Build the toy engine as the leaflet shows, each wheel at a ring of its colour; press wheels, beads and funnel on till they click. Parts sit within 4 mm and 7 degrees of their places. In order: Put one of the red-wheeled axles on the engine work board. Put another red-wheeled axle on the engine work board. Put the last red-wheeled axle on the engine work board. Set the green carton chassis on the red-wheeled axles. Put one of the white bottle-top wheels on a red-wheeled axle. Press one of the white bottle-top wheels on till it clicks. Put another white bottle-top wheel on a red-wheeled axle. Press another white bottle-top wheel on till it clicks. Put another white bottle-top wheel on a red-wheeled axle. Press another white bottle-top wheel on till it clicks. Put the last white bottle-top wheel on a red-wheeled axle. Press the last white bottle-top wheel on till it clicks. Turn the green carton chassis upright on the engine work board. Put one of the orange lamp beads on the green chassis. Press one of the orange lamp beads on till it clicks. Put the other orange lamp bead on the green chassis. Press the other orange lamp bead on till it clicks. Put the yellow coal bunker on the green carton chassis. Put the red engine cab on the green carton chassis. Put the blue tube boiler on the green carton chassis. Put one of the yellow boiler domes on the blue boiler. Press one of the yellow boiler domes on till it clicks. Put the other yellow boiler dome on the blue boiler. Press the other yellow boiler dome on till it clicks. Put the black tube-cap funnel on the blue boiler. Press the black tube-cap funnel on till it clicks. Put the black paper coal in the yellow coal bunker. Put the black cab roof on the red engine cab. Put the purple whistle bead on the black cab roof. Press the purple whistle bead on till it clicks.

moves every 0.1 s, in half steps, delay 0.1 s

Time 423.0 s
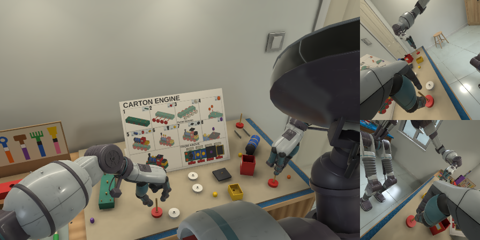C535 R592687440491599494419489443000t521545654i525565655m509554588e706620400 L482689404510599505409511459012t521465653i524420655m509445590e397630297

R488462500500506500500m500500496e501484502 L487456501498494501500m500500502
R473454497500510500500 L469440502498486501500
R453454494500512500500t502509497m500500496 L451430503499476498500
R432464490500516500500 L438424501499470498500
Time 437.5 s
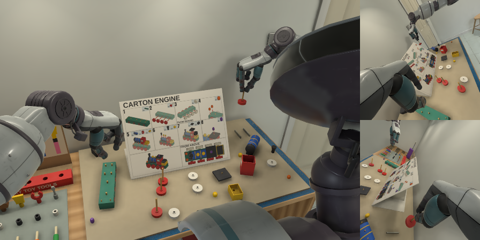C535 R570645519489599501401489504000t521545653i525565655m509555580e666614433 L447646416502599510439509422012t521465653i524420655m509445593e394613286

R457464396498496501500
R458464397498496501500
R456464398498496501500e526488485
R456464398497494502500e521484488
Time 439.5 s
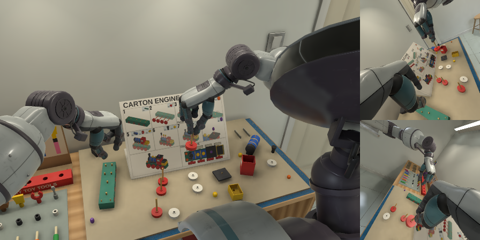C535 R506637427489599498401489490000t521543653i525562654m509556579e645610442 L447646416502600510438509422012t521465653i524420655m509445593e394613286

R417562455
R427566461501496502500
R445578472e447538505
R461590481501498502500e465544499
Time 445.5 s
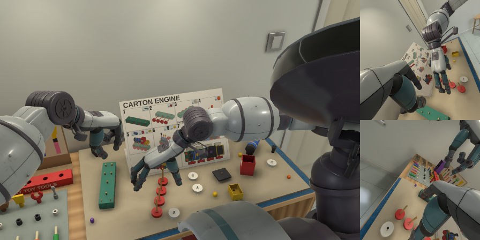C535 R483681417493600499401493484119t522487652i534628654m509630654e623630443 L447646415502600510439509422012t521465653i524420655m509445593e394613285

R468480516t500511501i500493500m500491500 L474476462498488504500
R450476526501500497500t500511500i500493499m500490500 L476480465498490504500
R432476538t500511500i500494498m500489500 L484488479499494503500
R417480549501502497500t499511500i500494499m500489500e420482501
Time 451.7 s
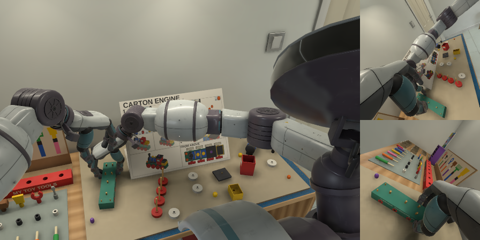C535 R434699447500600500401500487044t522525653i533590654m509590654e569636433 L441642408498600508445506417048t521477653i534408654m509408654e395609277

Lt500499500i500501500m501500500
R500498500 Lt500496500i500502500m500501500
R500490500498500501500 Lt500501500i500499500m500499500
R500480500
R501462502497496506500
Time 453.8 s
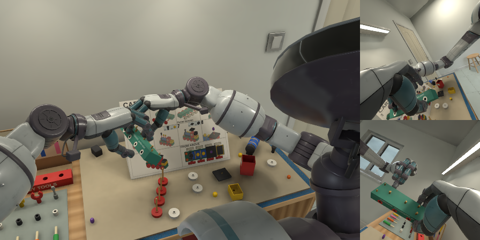C535 R469642435440568458437428472044t522525653i534590654m509589655e613662431 L472630403545585527435552445046t521475653i534409654m509409654e396610270

R539502487492494509500 L529508502506506490500
R520500491496496505500 L517508502502504495500
L508506502
R501502497498498501500
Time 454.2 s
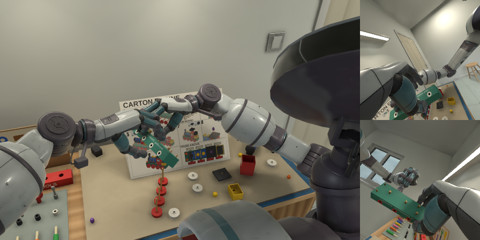C535 R478641431436561453445421473044t522525653i534590654m509589655e620669427 L480631404554580528437560451046t521475653i534409654m509409654e396612273

hold
hold
hold
L503506501
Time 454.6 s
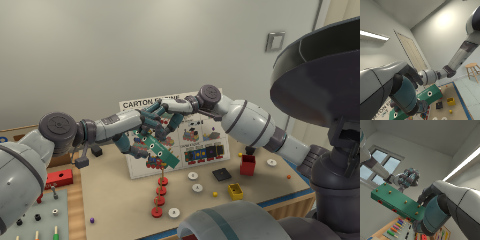C535 R478641431436560452445421473044t522525653i534590654m509589655e620670426 L480631404554579527437560451046t521475653i534409654m509409654e395613274

L505512504501500497500
L510518506500500496500
L513520506
L513520506
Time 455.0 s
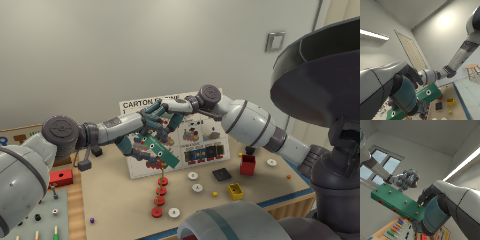C535 R478641431437560452445421473044t522525653i534590654m509589655e620670426 L482634405556578527438561451046t521475653i534409654m509409654e395614274

L513518506
L509512504
L505508504
L501502502
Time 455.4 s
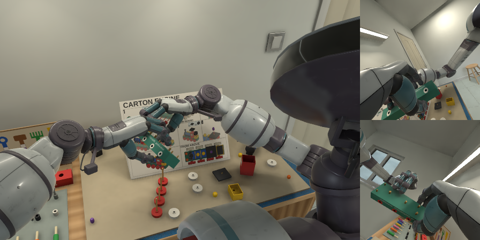C535 R478641431437560452445421473044t522525653i534590654m509589655e620670426 L484637406556578527438561451046t521475653i534409654m509409654e395616276

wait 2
L500500500
Lt500498500i500501500m500501500
Lt500495500i500505500m500505500
hold
Lt500495500i500505500m500505500
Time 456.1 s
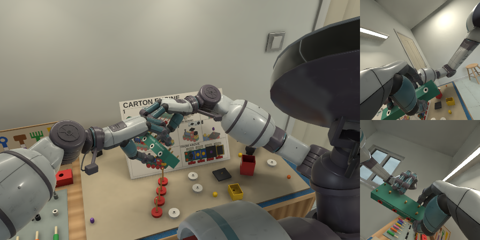C535 R478641431437560452445421473044t522525653i534590654m509589655e620670426 L484637406556578527438561451043t521474653i534410655m509410654e395616277

Lt500496500i500505500m500505500
Lt500496500i500505500m500505500
Lt500496500i500505500m500505500
Lt500496500i500505500m500505500
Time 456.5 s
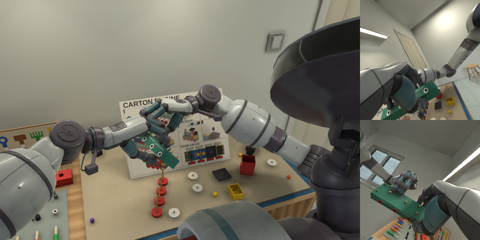C535 R478641431437560452445421473044t522525653i534590654m509589655e620670426 L484637406556578527438561451030t522468653i534417655m509417654e395616277

Lt500499500i500505500m500499500
Lt500498500i500501500m500501500
Lt500493498i499502499m500503498
Lt501488497i499503498m500506498
Lt501488497i499505498
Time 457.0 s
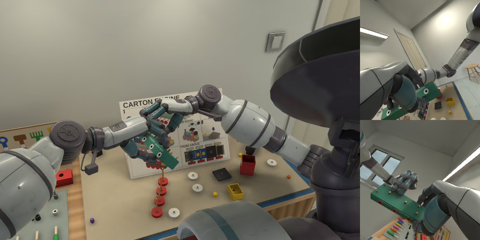C535 R478641431436560452445421473044t522524653i534590654m509589655e620670426 L484637406556578527438561451026t521466653i534420655m509419654e395616277

Li499506498m500506498
hold
Rt502511498i499494499
Li500506499
Rt501509499i499496499m499495498
Rt500503500i500499500m500499500
Rt499500500i500501500m500501500
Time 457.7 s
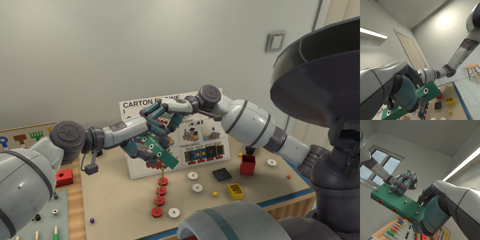C535 R478641431437560452445421473045t522524653i533589654m509589654e620670426 L484637406556578527438561451025t522465653i534420654m509419654e395616277

hold
Rt500500499i500501500m500501500
Rt500499500i500501500m500501500
Rt500497500i500503500m500503500
Rt500493500i500507500m500509500
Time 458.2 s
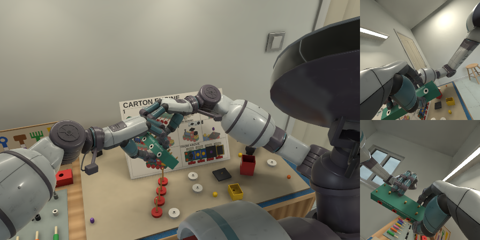C535 R478641431437560452445421473049t522522653i534592655m509591655e620670426 L484637406556578527438561451025t522465653i534420654m509419654e395616277

Rt500491500i500510500m500511500
Rt500494500
hold
Rm500501500
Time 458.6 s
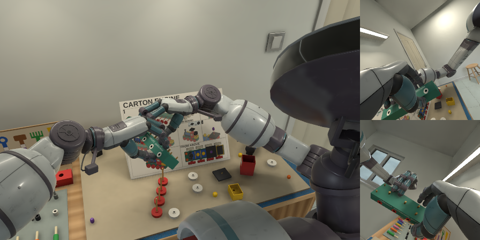C535 R478641431437560451445421473068t521514653i534602655m509602655e620670426 L484637406556578527438561451025t522465653i534420654m509419654e395616277

R501498502
R505496504 L496506498500502500500
R511490507 L493514495499504503500
R515478510501504497500 L492524498499510510500e498500513
R520468514501506493500 L496532500498516517500
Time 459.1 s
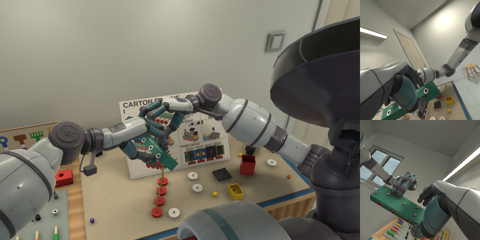C535 R479640432437560451445421473068t521513653i534602655m509602655e620669427 L483639405556579526437561452025t522465653i534420654m509419654e395616276

R531468519501512486500 L500536504498522522500
R542472525502516483500 L505540509499526526500
R553486532502522478500e582442518 L508538509497528527500
R562500536501526474500 L508540509495528528500
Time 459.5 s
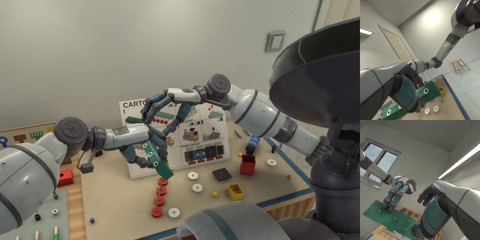C535 R485634436438566457436426477068t522513653i534602655m509602655e629662430 L482646406547586518422550462025t522465653i534420654m509420654e395619285

R574516541503528473500 L507540508497528527500
R580528544503528473500 L505540509498526529500
R581534546502528471500e595444492 L506540510498526529500
R579536547502526471500e586440490 L508540509498528529500
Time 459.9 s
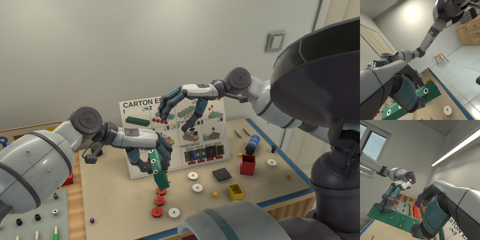C535 R502638446446579471419442493068t522513653i534602655m509602655e654647431 L483657407529595508407530481025t522465653i534420654m509420654e396624303

R579534547502526471500 L508540509497528527500
R579534547502528471500 L507540508497526527500
R579534547504528470500 L506544506497526527500e512502562
R577536546504528470500 L507542505498524524500
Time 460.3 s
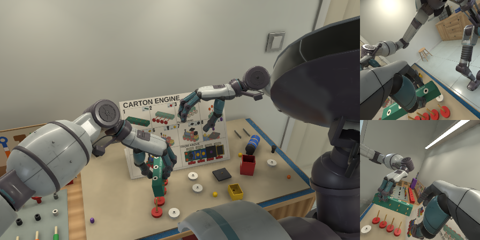C535 R517645455457588480410458508068t522513653i534602655m509602655e666638429 L484665409514599503401514497025t522465653i534420654m509420654e398626313

R570538543504526470500 L506536506498516517500
R562544536503526473500 L504532502499508510500
R548542528502524476500 L500520500500504504500
R534540520503520480500e514480497 L499510498
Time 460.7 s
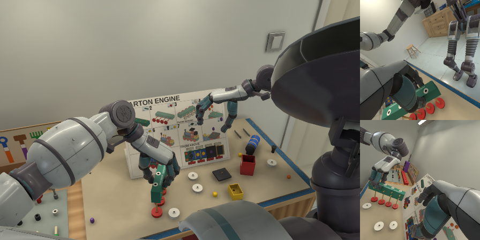C535 R535655465475596490406479528068t522513653i534602655m509602655e677630425 L484673409500600500401500510025t522465653i534420654m509419654e400627322

R518534511503514485500
R507526505503508489500 L500500500
R501514502502504495500
hold
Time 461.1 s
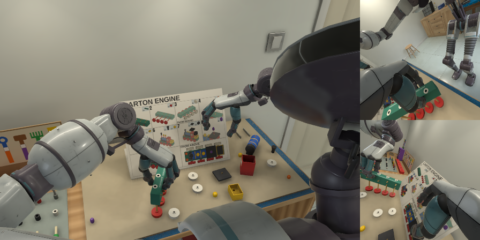C535 R539661467483598493408487536068t522513653i534602655m509602655e677629425 L484674409500600501401500511025t522465653i534420654m509419654e400627322

hold
hold
L500504500500496500500
L503506501502494499500
L503506501502494499500t502489498m499505499
